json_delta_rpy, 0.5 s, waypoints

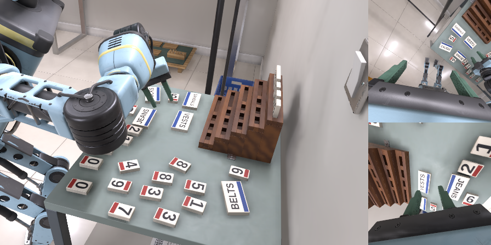R 498 -164 103, 42 6 -91, -91 6 -41, 43. L 474 154 385, 0 0 -100, 0 -100 0, 110. Base. Camera 356 -959 594, 22 79 -58, 97 -21 8

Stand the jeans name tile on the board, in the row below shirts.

{"right": {"position": {"x": -49.4, "y": 33.6, "z": -42.2}, "rotation": {"roll": 13.1, "pitch": 23.4, "yaw": -15.2}}, "left": {"position": {"x": 0.4, "y": 0.0, "z": -0.7}}, "base": {"forward": 0.0, "left": -0.2, "turn_left": 0.0}}
